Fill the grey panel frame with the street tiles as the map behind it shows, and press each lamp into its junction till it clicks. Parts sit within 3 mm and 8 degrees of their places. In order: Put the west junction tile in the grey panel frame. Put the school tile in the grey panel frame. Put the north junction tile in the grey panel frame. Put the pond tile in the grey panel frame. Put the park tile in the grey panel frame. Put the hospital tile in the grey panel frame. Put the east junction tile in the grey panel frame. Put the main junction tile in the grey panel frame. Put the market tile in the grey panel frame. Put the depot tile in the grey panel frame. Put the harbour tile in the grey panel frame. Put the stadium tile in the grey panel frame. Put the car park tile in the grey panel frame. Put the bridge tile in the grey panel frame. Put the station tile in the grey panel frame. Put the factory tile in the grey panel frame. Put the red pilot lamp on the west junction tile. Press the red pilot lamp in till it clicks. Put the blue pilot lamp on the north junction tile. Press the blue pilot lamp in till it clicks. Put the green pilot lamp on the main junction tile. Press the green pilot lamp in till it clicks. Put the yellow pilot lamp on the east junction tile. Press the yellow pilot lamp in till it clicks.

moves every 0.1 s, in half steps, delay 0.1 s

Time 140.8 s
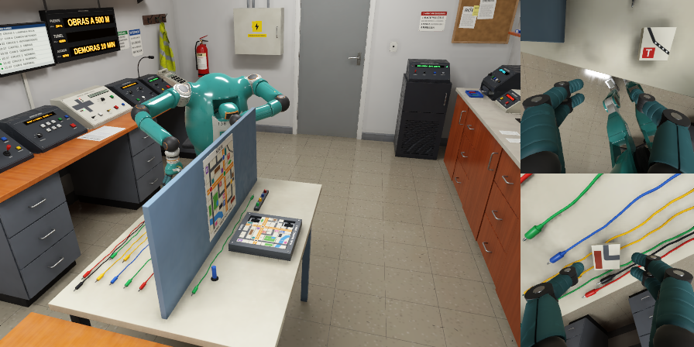C526 R396716652499600499429498429068t500457646i512542646m488542647e349636706 L466711721502600500400502507067t500543645i512459647m488459647e530641762

L417510435500494500500
L436512450498496499500
L463512471
L484510487497498501500
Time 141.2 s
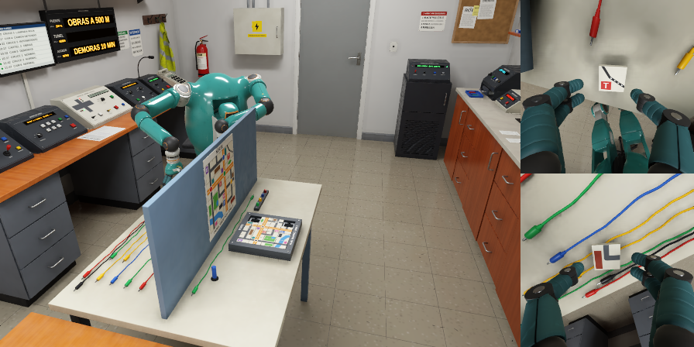C526 R396716652499600499429498429068t500457646i512542646m488542647e349636706 L449714709502600501400502503067t500543645i512459647m488459647e508643755

L497506494
hold
hold
hold
hold
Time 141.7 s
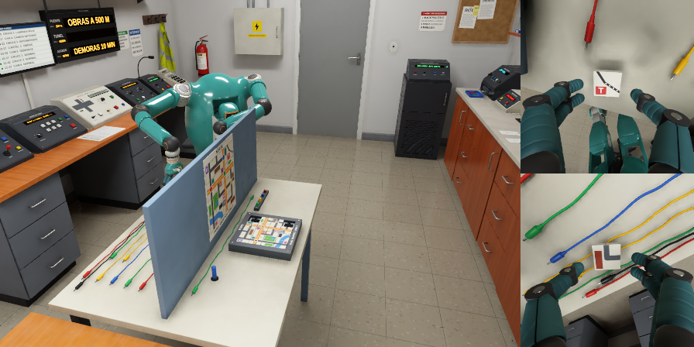C526 R396716652499600499429498429068t500457646i512542646m488542647e349636706 L448715708502600500400502502067t500543645i512459647m488459647e505644754

R499512502t500505500i500495501m500495500 L501512503t500495500i500505500m500505500
R499524502500502500500 L501526503
R499534502t500505500m500495500 L500534504t500495500i500505500m500505500
R501534503t500505500i500495500m500495500 L499534502t500495500i500505500m500505500
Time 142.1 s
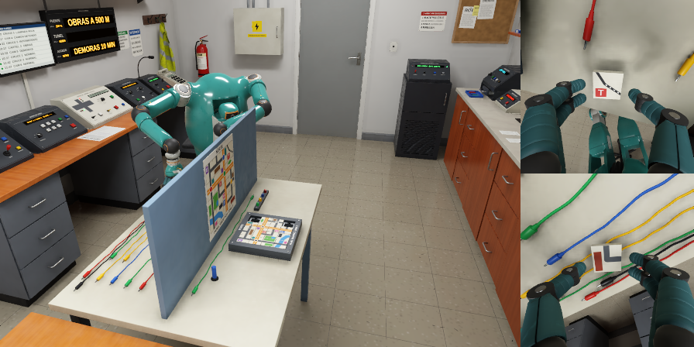C526 R396719652499600499429498430060t500461646i512538647m488538647e349638706 L448719708502600500400502502060t500539645i512462647m488462647e505645754

R499528502t500505500i500495500m500495500 L500528500t500495500i500505500m500505500
R500518500t500505500i500495500m500495500 L500518500t500495500i500505500m500505500
R500508500t500505500i500495500m500495500 L500508500t500495500i500505500m500505500
Rt500505500i500494500m500494500 Lt500495500i500505500m500505500
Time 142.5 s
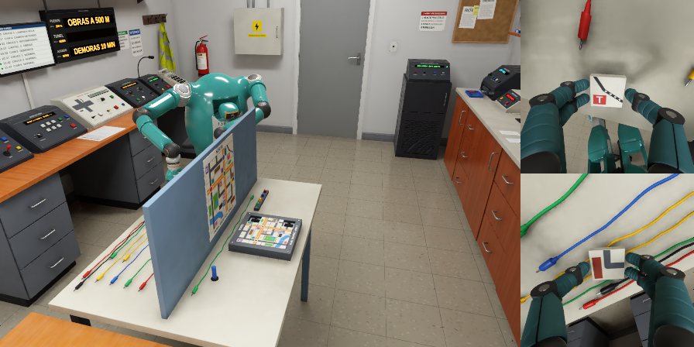C526 R396725652499600499429498430050t500466646i512533647m488533647e350640706 L448724709502600500400502502049t500534645i512467647m488467647e504648755

Rt500506500i500494500m500494500 Lt500495500i500505500m500505500
Rt500502499i500499499m500499499 Lt500497500i500502500m500502500
Rt500507498i500496499m500496499 Lt500492498i500505499m500505499
Rt500512497i500492498m500492498 Lt500487497i500509498m500509498
Rt500515496i500489497m500489497 Lt500486496i500510497m500510497
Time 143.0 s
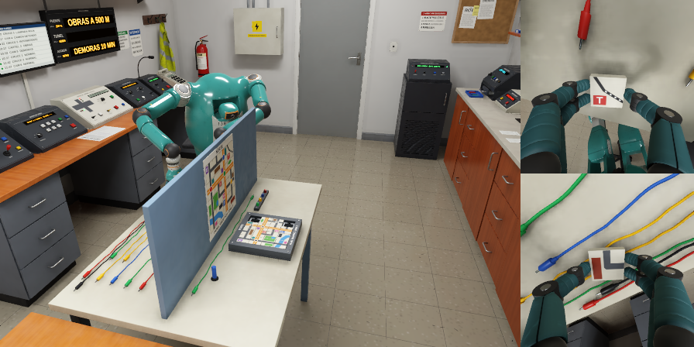C526 R396725653499600499429498430045t500469646i512531647m488531647e350641706 L448724709502600500400502502045t500531646i512469647m488469647e504648755

Lt500486496i500511497m500512497
R500496500i500488497m500488497 L500496500
R500472500500498500500i500489498m500489498 L500474500500498500500i500511498m500511498
R502444505500492500500 L505448503500496500500
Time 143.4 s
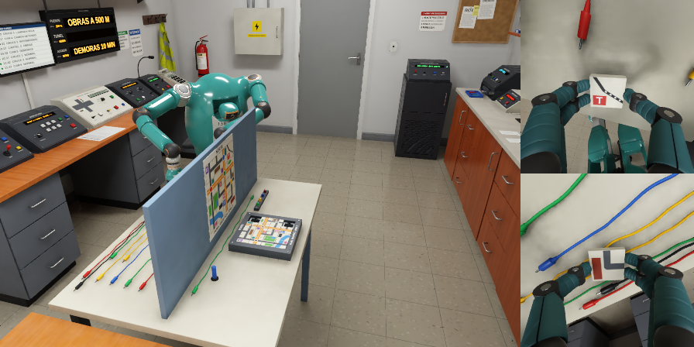C526 R396724653499600499429498430044t500470645i512530646m488530646e350641706 L448723709502600500400502502044t500531645i512470646m488470646e504648755

R509426534500474500500 L529432522500494500500
R518426571500456500500 L556436544500492500500
R527446603500440500500 L581456561500492500500
R530470621502430501500 L594478573502492501500
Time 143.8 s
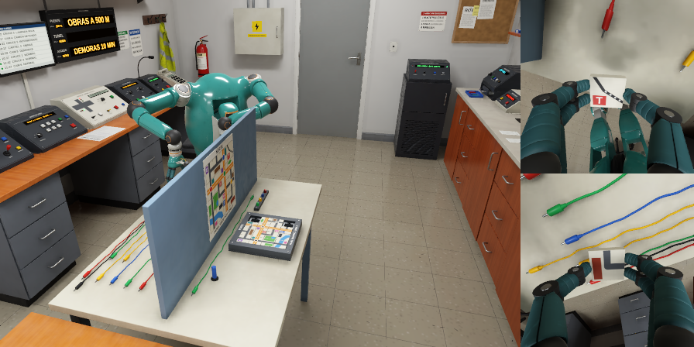C526 R398709662499600498447498415044t500470645i512531647m488530646e344632709 L456710715502600499400502497044t500530645i512470646m488470646e514641756

R533484629502426501500 L601492579503494499500
R533484629500426500500e480472516 L601492579503494499500
R532484631503428499500 L601492579503494499500
R530484625503430499500 L601492579502494501500
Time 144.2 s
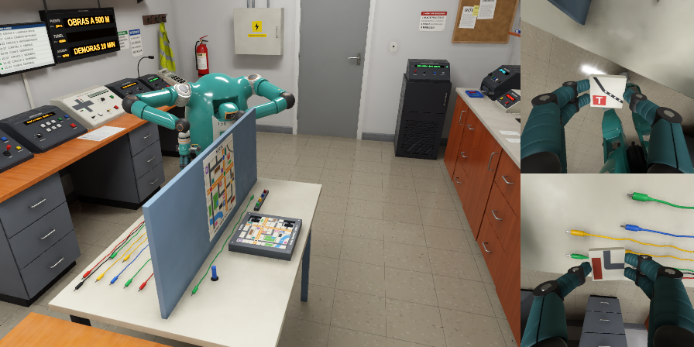C526 R405705690500600497499497400044t500470645i512531647m488530646e337626713 L478707731502600499400502492044t500530645i512470646m488470647e538638767

R523488601502444501500 L601492579502494501500
R517490570502460501500 L601492579501494498500
R511496535503480499500 L599492578501494498500
R503500511 L599492578502494501500
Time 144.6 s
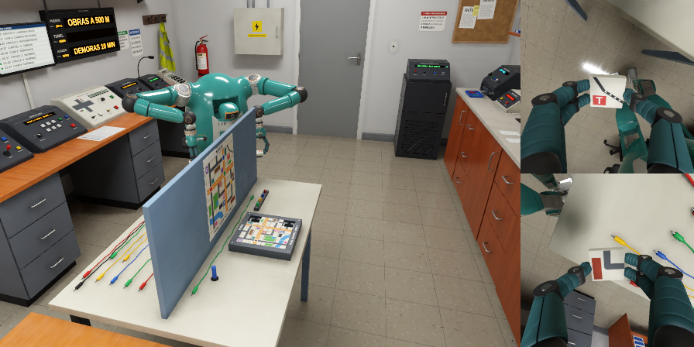C526 R410702709501600498535498406044t500470645i512531647m488530646e337624714 L499705748502600499401502488044t500530645i512470646m488470647e558635786

L601490579502494501500
R500500500500500500500 L602490577501494498500
L599492578501494498500e530454630
L594492573502494501500
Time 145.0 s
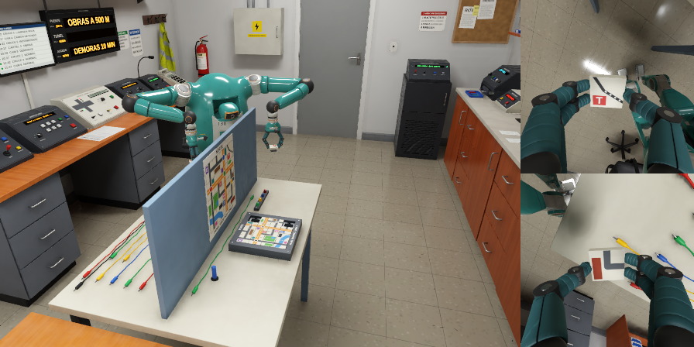C526 R410702710501600498536498407044t500470645i512531647m488530646e337625714 L521704765502600500401501483044t500530645i512470646m488470647e571628813

L575492559502496501500
L551494541501496498500
L525498520501498498500
hold
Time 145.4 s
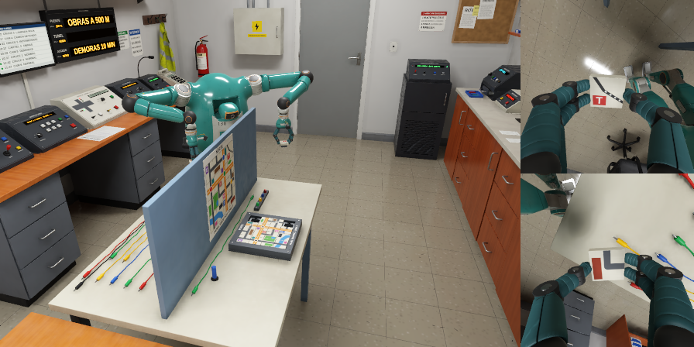C526 R410702710501600498536498407044t500470645i512531647m488530646e337625714 L535702776502600500402502480044t500530645i512470646m488470647e573620835

L503500499
hold
hold
B500503501
